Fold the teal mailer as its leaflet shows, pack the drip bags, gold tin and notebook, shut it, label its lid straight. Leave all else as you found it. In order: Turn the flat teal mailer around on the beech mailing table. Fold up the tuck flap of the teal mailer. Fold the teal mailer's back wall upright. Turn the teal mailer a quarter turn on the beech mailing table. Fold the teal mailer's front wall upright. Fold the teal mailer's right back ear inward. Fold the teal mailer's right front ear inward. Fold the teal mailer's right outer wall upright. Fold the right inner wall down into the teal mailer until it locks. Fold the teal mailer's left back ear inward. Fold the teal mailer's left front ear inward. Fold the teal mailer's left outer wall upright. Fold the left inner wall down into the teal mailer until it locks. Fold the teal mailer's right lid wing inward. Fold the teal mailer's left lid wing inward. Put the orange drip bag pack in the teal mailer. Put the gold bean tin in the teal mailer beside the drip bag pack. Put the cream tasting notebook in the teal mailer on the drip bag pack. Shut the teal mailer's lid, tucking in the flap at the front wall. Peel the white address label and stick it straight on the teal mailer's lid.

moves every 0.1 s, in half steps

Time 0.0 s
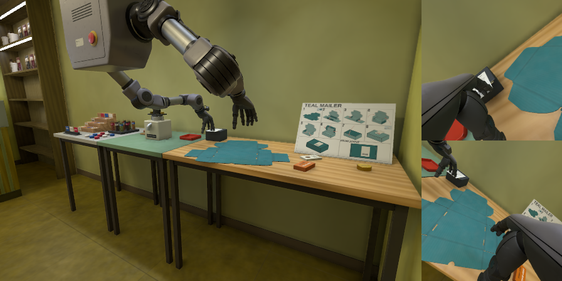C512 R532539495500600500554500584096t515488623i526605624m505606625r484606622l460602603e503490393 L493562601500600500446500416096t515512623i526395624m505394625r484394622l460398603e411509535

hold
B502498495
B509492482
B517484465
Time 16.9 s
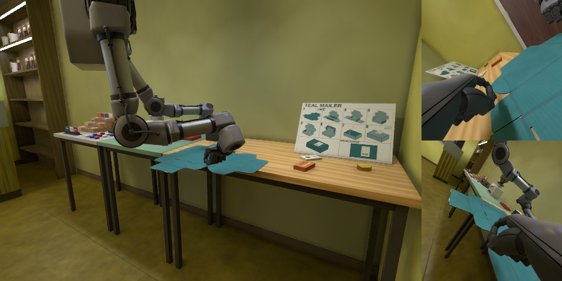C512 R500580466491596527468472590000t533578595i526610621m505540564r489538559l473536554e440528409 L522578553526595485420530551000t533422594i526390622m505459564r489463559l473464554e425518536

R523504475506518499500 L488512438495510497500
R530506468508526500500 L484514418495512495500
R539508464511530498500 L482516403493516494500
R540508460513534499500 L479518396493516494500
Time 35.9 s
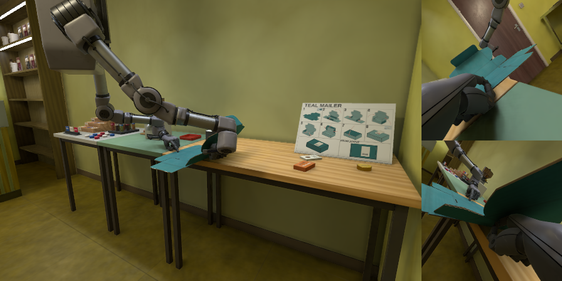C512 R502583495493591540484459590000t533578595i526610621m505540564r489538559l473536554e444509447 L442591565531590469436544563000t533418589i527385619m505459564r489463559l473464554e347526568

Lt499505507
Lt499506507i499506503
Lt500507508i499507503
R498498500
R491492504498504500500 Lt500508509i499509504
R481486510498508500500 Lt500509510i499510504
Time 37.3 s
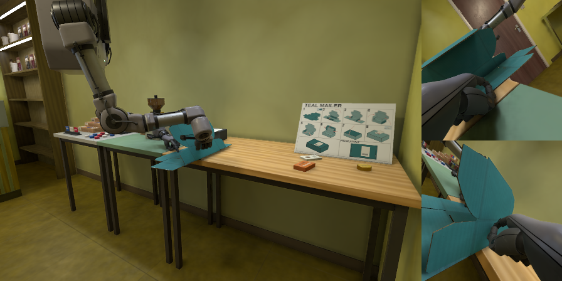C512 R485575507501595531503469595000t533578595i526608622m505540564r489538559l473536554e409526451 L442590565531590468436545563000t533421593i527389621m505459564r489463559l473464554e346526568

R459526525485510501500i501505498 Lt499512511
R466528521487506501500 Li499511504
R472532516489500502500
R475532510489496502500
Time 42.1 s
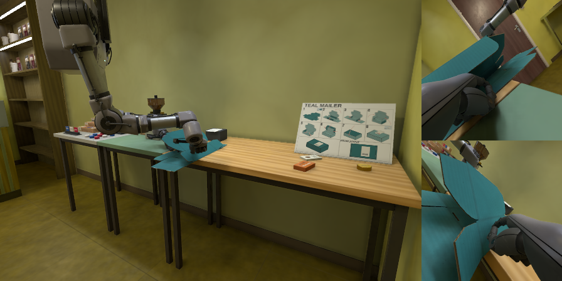C512 R480581512502596529510471595000t533578595i527613620m505540564r489538559l473536554e402527457 L443590565531589468437545563000t533421593i527389621m505459564r489463559l473464554e346526568

Lt498509509
hold
hold
hold
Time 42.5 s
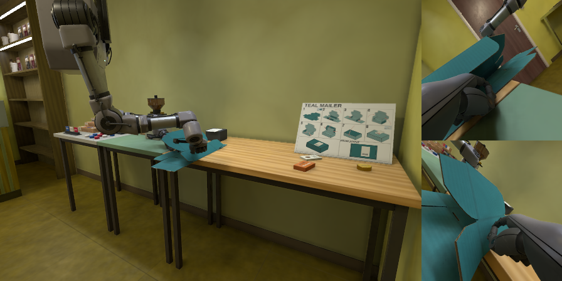C512 R480582512502596529510471595000t533578595i527613620m505540564r489538559l473536554e402527457 L443590565531589468437545563000t532421593i527389621m505459564r489463559l473464554e346526568

Li500506502
hold
Lt499508508
hold
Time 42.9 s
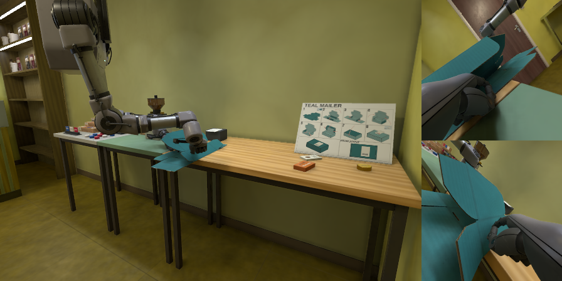C512 R480582512502596529510471595000t533578595i527613620m505540564r489538559l473536554e402527457 L443590565531589468437545563000t532421593i527389621m505459564r489463559l473464554e346526568

hold
R481538491 Li499507502
R481540491
R483542492 Lt500508508
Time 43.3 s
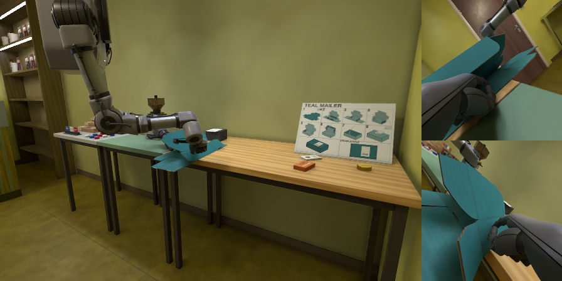C512 R480582512502596529510471595000t533578595i527613620m505540564r489538559l473536554e402527457 L443590565531589468437545563000t532421592i527389621m505459564r489463559l473464554e346526568

R483544492
R483546492
R483546492 Lm500501500
R483546494i497465506 Lt500507508
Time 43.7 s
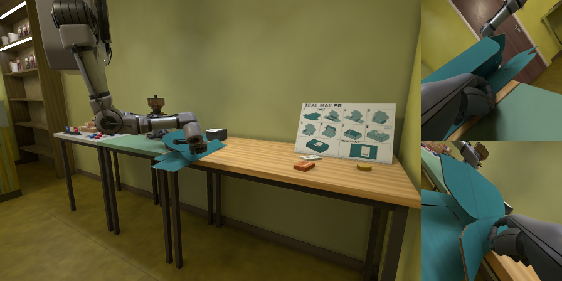C512 R480582512502595530509470595000t533578595i527614620m505540564r489538559l473536554e403527456 L443590565531590468437545563000t532421592i527389621m505459564r489463559l473464554e346526568

R483546494
Li499508502
hold
hold
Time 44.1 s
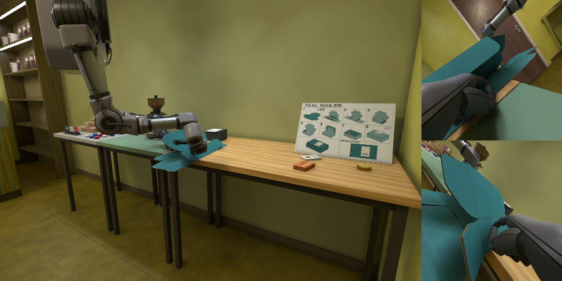C512 R480582512502595531509469595000t533578595i527613620m505540564r489538559l473536554e403527456 L443590565531590468437545563000t532421592i527389620m505460564r489463559l473464554e347526568

Li499509503
Li499507503
Lm500499500
Li499509503
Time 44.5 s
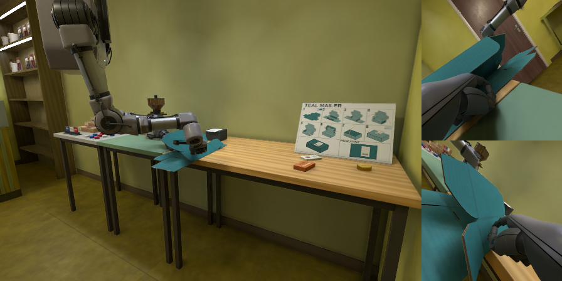C512 R480582512502595530509469595000t533578595i527614620m505540564r489538559l473536554e403527456 L443590565531590468437544563000t532421592i527389621m505460564r489463559l473464554e347526568

hold
Li499509504
Li499509504
R483542492
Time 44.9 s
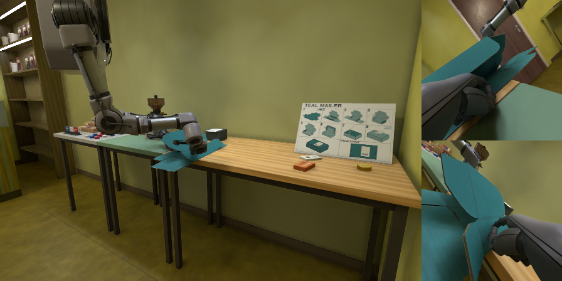C512 R480582512502595530509470595000t533578595i527614620m505540564r489538559l473536554e403527456 L443590565531589468437545563000t533421592i527389621m505459564r489463559l473464554e347526568

R483540492
R483534492 Li499508503
R483528492
R483520494
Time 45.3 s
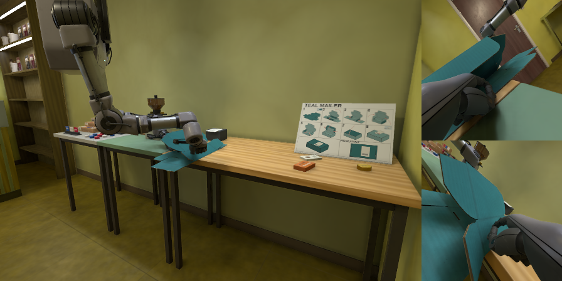C512 R479582513502596529510471595000t533578595i527613620m505540564r489538559l473536554e402527457 L443590565531589468437545563000t533421592i527389622m505459564r489463559l473464554e347526568

R487512495484494500500 Li499508502
R492504498488490499500 Li499507502
R500494502492486500500i497472503 Li499508502
R509484506496484499500i498477501 Li499510503
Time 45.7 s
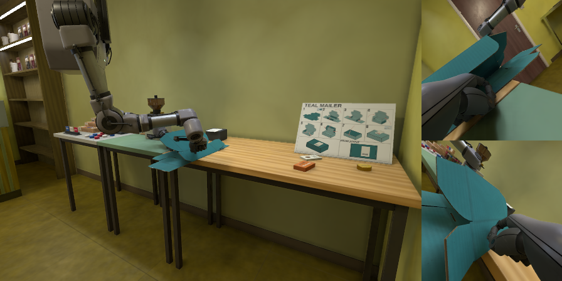C512 R479579513501596528506472596000t533578595i524587626m505540564r489538559l473536554e403526458 L443591565531590468437545563000t532421592i527388621m505459564r489463559l473464554e347526568

R521476505502484499500i499490500
R534476496506484499500i500498500 Li499511503
R543482483508484500500i500504501
R550492464508488500500i502515500
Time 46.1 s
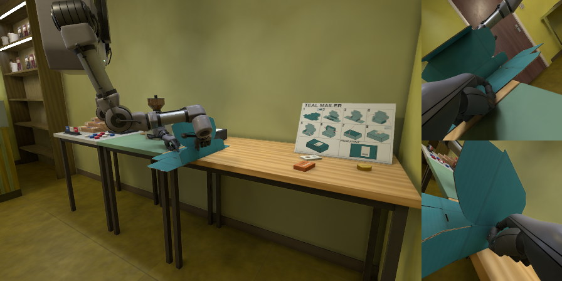C512 R486574513498595532495468595000t533577596i524582626m505540564r489538559l473536554e414524456 L443591565531590468437544563000t532421592i527389621m505459564r489463559l473464554e347526568

R550500444508492500500i502521498 Li499511504
R544508426508498502500i502518497 Li499512504
R537514412506502501500i501512497
R516516405504510501500i501509497
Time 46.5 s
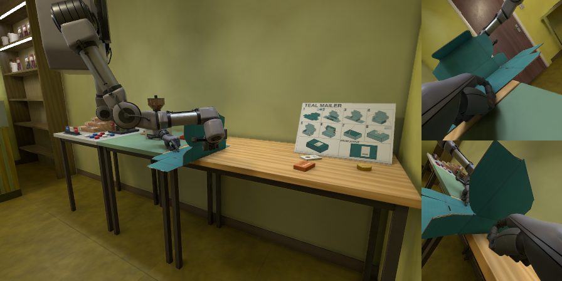C512 R495575499497593537492463593000t533578595i526603624m505540564r489538559l473536554e425521444 L443590565531590468437544563000t532421592i527389621m505459564r489463559l473464554e347526568

R491514401502518499500i501507497
R462514402500522500500
R444510407500526500500
R433508408500528500500i500501500 Li499513504
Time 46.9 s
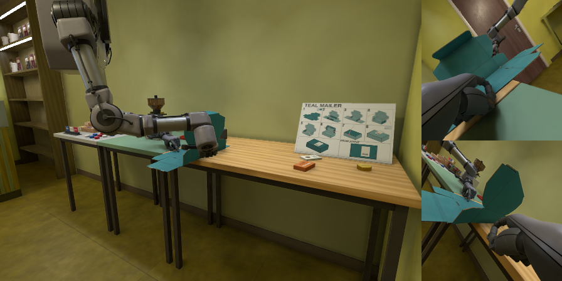C512 R490577479503593537507463592000t533578595i526610621m505540564r489538559l473536554e413523424 L443590565531590468437544563000t532421592i527389621m505459564r489463559l473464554e347526568

R434506414500528500500
R443506427500524500500
R459504447502518500500
R476504470502510500500
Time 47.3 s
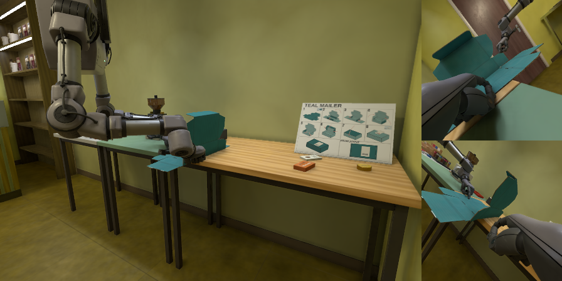C512 R479578464509593537522462590000t533578595i526610621m505540564r489538559l473536554e397519405 L443590565531590468437545563000t532421592i527389621m505459564r489463559l473464554e347526568

R489502485
Li499514504
hold
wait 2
Li499514505
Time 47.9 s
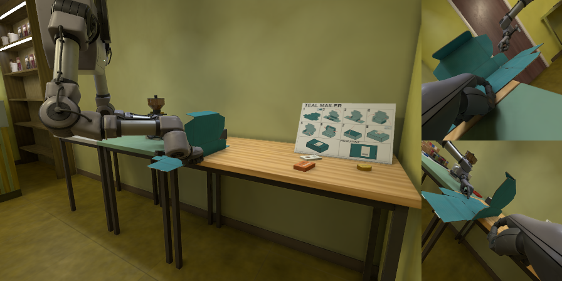C512 R478578462509592537524462589000t533578595i526610621m505540564r489538559l473536554e396518403 L443590565531590468437545563000t532421592i527389621m505459564r489463559l473464554e347526568

R499504498
Lt501508508
hold
hold
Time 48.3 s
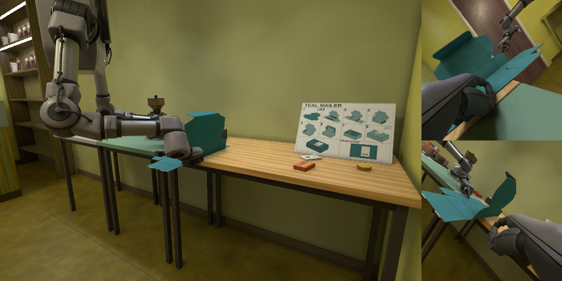C512 R478578462509592537524462589000t533578595i526610621m505540564r489538559l473536554e396518403 L443590565531589468437545563000t533421593i526390622m505459564r489463559l473464554e347526568

R484500506498498500500 L495518497
R467500517496496501500 L493514496i499514504
R443500532494492501500 L492508498
R426500542491488502500 L492500498i499513503
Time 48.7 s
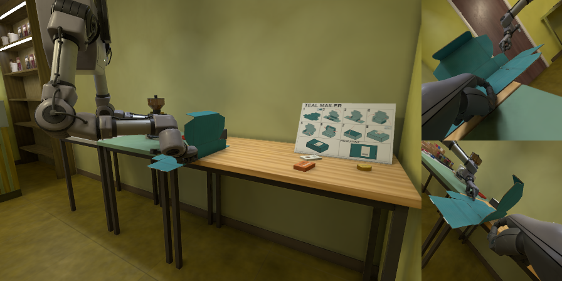C512 R470578467508594534520465592000t533578595i526610621m505540564r489538559l473536554e391519405 L443590565531590468436544563000t533424596i526393623m505459564r489463559l473464554e346526568

R410500551491484502500 L494490501t500504505
R407500556491484502500 L498482500505500503500t500503503i499511502
R408502558491484502500 L515474497507502506500t500497498i500505501
R411504563493482503500 L536472494509504506500t500495495i500501500
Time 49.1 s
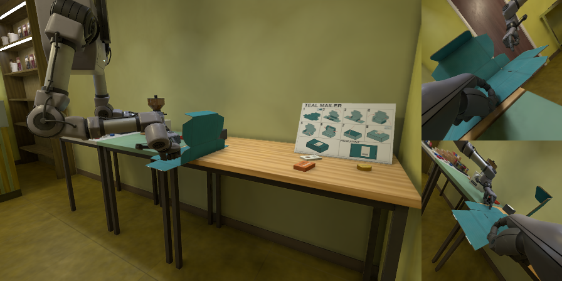C512 R450579478503596528510471595000t533578595i526610621m505540564r489538559l473536554e375523417 L444585564528592471436540565000t533427599i525403625m505459564r489463559l473464554e346527566

R421510565498482501500 L564476491512506509500t500494495i501491498
R426514571502482500500 L581482486515506514500i501489497
R436520571506484501500 L585490487515506516500i501489497
R443526569508486502500 L579496488515508514500
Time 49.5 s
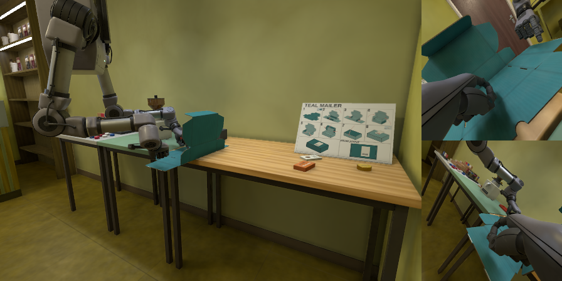C512 R435582493499595530498470595000t533578595i526610621m505540564r489538559l473536554e364524437 L460582562518596479436527572000t533422595i526392622m505459564r489463559l473464554e363528560

R456536557506488501500 L562504490512506511500
R475540535504492499500 L539514493509504506500
R494538515502496500500 L517524496
R510530500 L505526497502500500500
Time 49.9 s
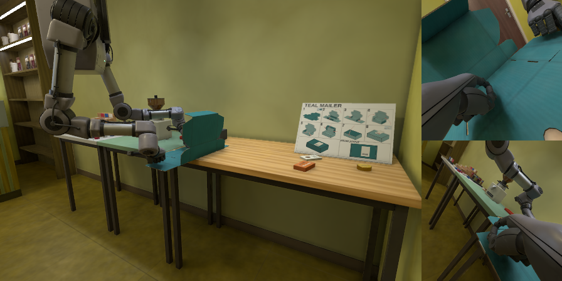C512 R431589500498595533493467594000t533578595i526610621m505540564r489538559l473536554e362524446 L467586561513598484437521575000t533422595i526390621m505459564r489463559l473464554e377525557

R515518495 L500522500
R511506496 L500516502
R507502497
Li499505502
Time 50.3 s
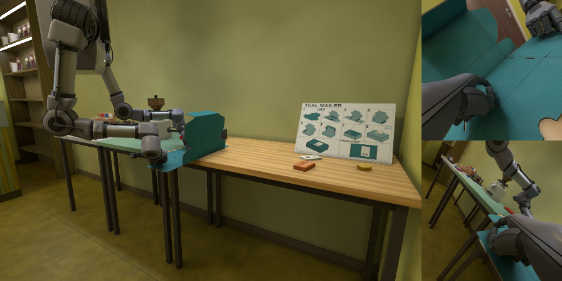C512 R433591499497594533493467594000t533578595i526610621m505540564r489538559l473536554e365525445 L468587561514598483437522574000t533422595i527385619m505459564r489463559l473464554e377525557

hold
L496508499i499507503
hold
Li499508503
Li499509503
R500498500 Li499510504
hold
Li499510504
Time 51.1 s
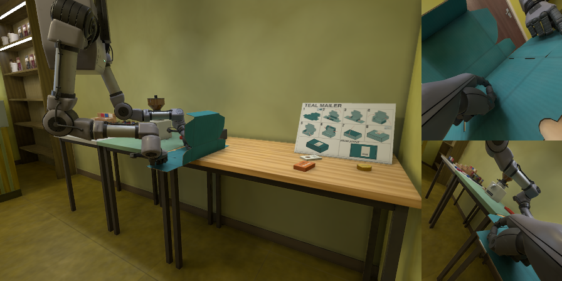C512 R433591499498595533493467594000t533578595i526610621m505540564r489538559l473536554e365525445 L468587561515597483437523574000t533422595i527386620m505459564r489463559l473464554e377525557

Li499512504
hold
R504500491 L492508500i499513504
R512500474498500500500 L485508501503496503500
R523498456496500499500 L478510499503494503500i499512504
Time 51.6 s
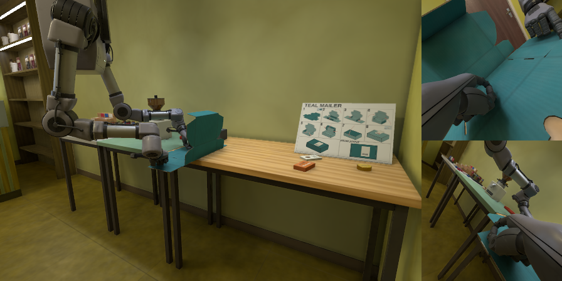C512 R435591496498595532493468595000t533578595i527611621m505540564r489538559l473536554e366525443 L467587561515597483436523573000t533422595i527389621m505459564r489463559l473464554e376526557

R532498444496502501500 L471510499503494503500
R541498438496502501500i500499501 L467510498503494503500i499512504
R552498436496502499500 L466510498
R564498437496502499500i500498501 L462512495503496505500
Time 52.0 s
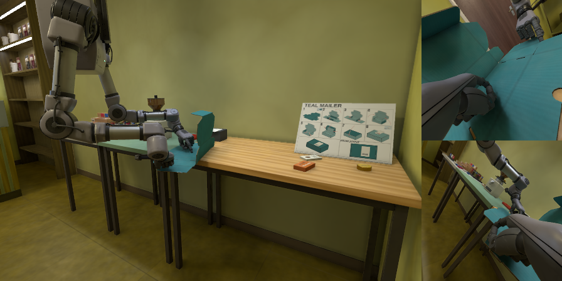C512 R444590483498596529494471596000t533578595i527611621m505540564r489538559l473536554e374526430 L461587561516597483433523571000t533422595i526390621m505459564r489463559l473464554e370527556

R573498443496502501500 L460512495503494505500
R581498453496502501500 L460512495503494503500
R589498464494500499500 L458512494503494503500
R589498478 L461512493505496505500
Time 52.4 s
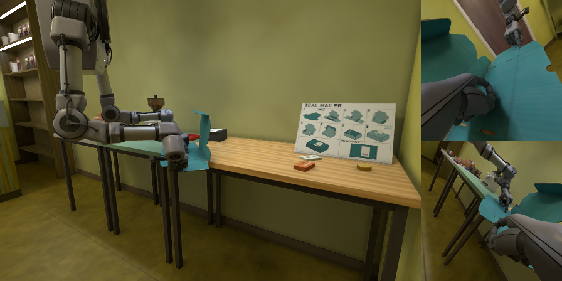C512 R462590474498597526494474596000t533578595i526609622m505540564r489538559l473536554e390526422 L455587560517597484430523567000t533422595i526390621m505459564r489463559l473464554e361528553

R593498491496502499500i500500499 L459512490505496505500
R590498503494502499500 L462512489503496505500
R583498514494502501500 L463512489503494505500
R573498521496502501500 L465510490503494505500
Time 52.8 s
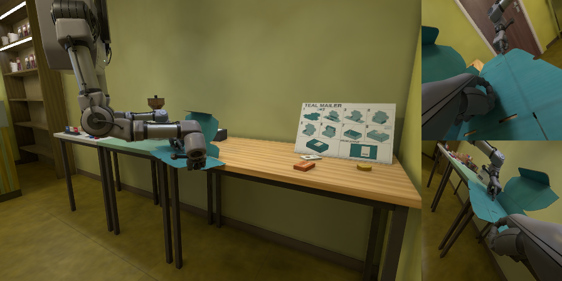C512 R481589475498597523495477597000t533578595i526609621m505540564r489538559l473536554e408525428 L449587558517597485427523564000t533422595i526390621m505459564r489463559l473464554e354529550

R565496528496502499500i500501500 L468512488503496503500
R553498529494502499500 L472512489503496503500
R543498529494502499500 L478512491503496505500
R528498521 L481510491505496505500
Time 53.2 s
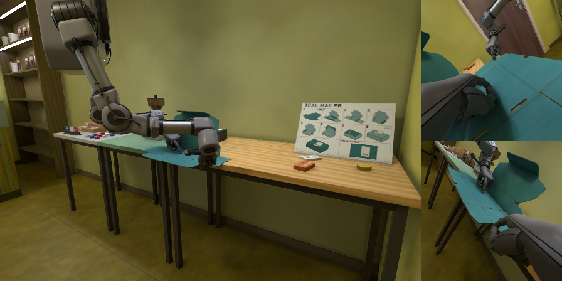C512 R491589481499598520496480598000t533578595i526609621m505540564r489538559l473536554e419523437 L445587556518597485424523561000t533422595i526390621m505459564r489463559l473464554e349528547

hold
hold
R498500500
L492512498
R499500496 L492510498
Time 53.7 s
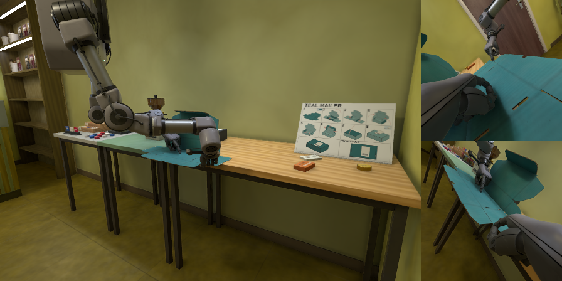C512 R492589482499598520496480598000t533578595i526610621m505540564r489538559l473536554e421522438 L444587555518597486424523561000t533422595i526390621m505459564r489463559l473464554e348528546

R500500492 L492504498
R502498484 L492496498
R502494476 L494486499
R498486467500502500500 L494476501i499507502
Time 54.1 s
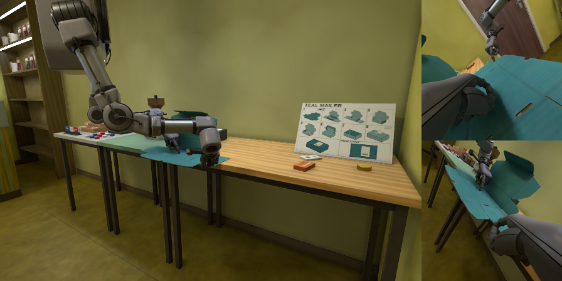C512 R493588478499598520496480598000t533578595i526610621m505540564r489538559l473536554e421522436 L444585555517598487424521561000t533422595i525399624m505459564r489463559l473464554e347528545

R489478460502504500500 L491466502i500502501
R473476465504510499500 L485458505i501493498
R458480478509516498500 L474454506500498500500i501491497
R442488492513524497500 L469458509i501491497
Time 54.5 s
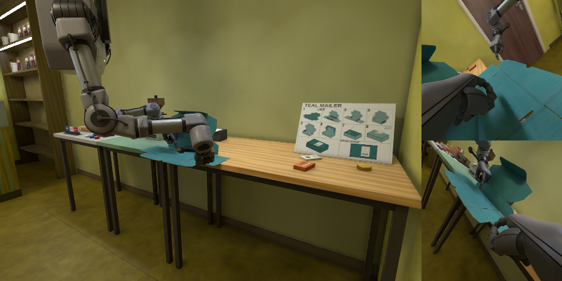C512 R487583472502597524505476597000t533578595i526610621m505540564r489538559l473536554e412523425 L439575556517598487423521561000t533422595i526393622m505459564r489463559l473464554e343528545

R435498507517528496500 L469468509
R431502514517530496500 L480480508
R430504518517532496500 L491490504
R428504518520534494500 L496498499
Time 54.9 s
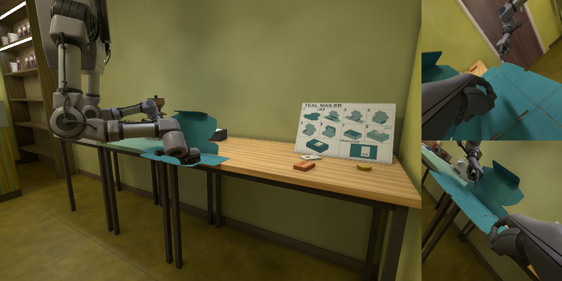C512 R472583475512593534525464590000t533578595i526610621m505540564r489538559l473536554e391524418 L436572557517598487423521561000t533422595i526390621m505459564r489463559l473464554e338527547

R430504516520532494500
R430504516517530496500
R436502518515528495500 L502500500500498500500
R447502514514524495500
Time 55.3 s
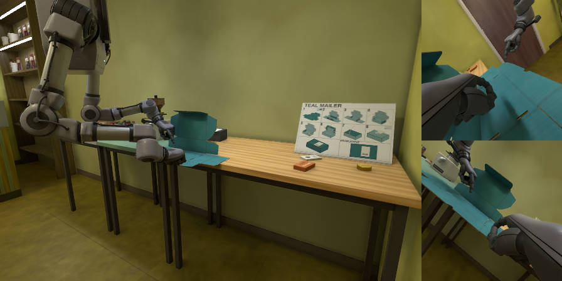C512 R459583479523588541542453577000t533578595i526610621m505540564r489538559l473536554e370522417 L436572557517598487423521560000t533422595i526390621m505459564r489463559l473464554e338527547

R461502509509518496500 L500500500
R478502505506510499500
hold
hold
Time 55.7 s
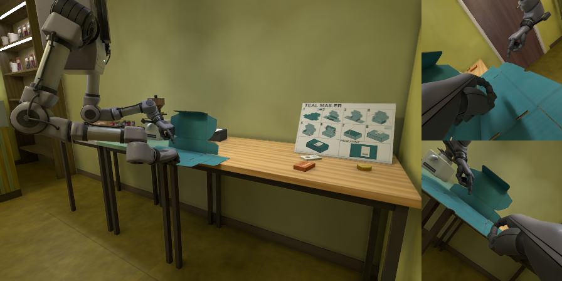C512 R455583480527586543547450573000t533578595i526610621m505540564r489538559l473536554e363520419 L436572557517598487423521560000t533422595i526390621m505459564r489463559l473464554e338527547

R500500500500500500500
R500500500
Lt500502502m500501501
Lt499516516i500501501m500502512r500502505l500500501
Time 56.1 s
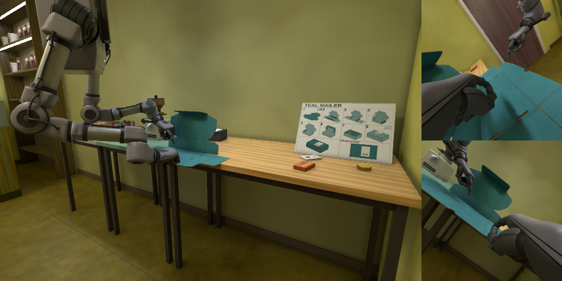C512 R455583480527586543547450573000t533578595i526610621m505540564r489538559l473536554e363520419 L436572557517598487423521560000t533423596i526390621m505460564r489463559l473464554e338527547

Lt494540529i500504503m500490541r501502526l501504515
Lt489576528m500459557r499479555l499493541
Lt487567516i499505502m500435547r496444557l493460553
Lt488546503i500502501m500444523r494430537l486432534
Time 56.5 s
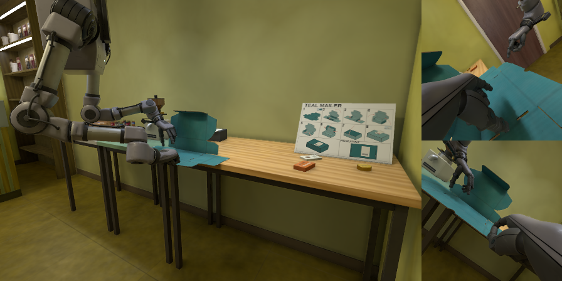C512 R455583480527586543547450573000t533578595i526610621m505540564r489538559l473536554e363520419 L436572557517598487423521560073t522493627i526395624m505415625r487432620l470446605e338527547

Lt491527495m500469504r496449511l488444511
Lm500488499r498477499
Lr499492498l498490495
Lm500497500l499494497
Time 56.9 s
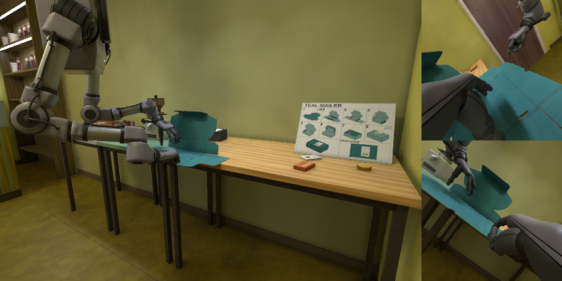C512 R455583480527586543547450573000t533578595i526610621m505540564r489538559l473536554e363520419 L436572557517598487423521560096t515512623i526394624m505394625r484395622l461401605e338527547

B499496506
B495489516
B491480529
B488471542
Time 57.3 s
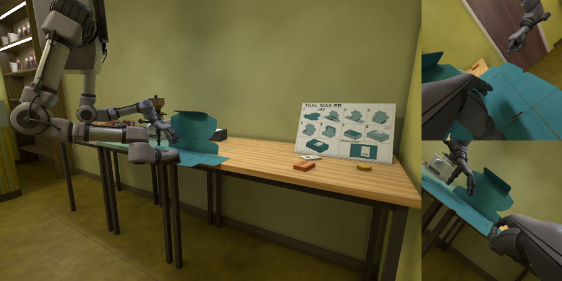C512 R455583479524586544542450575000t533578595i526610621m505540564r489538559l473536554e366520414 L432572556517598488419521555096t515512623i526394624m505394625r484394622l460398603e335527541

B486464553
B484458563
B482454569
B481450574
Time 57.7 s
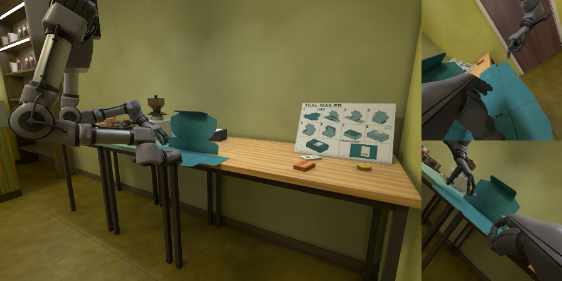C512 R456583478516586548528450582000t533578595i526610621m505540564r489538559l473536554e379520398 L418572548519598492410521539096t515513623i526394624m505394625r484394622l460398603e327527517

B480447578
B480447579
B480447579
B481450575
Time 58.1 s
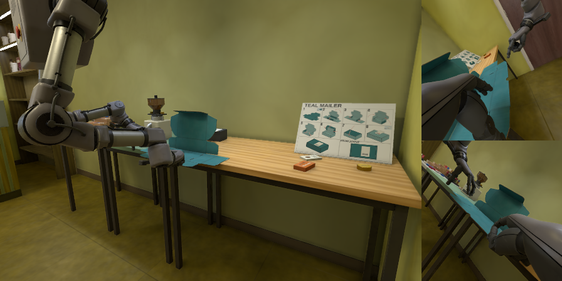C512 R457583475504586550508450586000t533578595i526610621m505540564r489538559l473536554e400520380 L404572535521598496404521518096t515513623i526394624m505394625r484394622l460398603e323527485

B483453569
B485460560
B487466551
B489474540
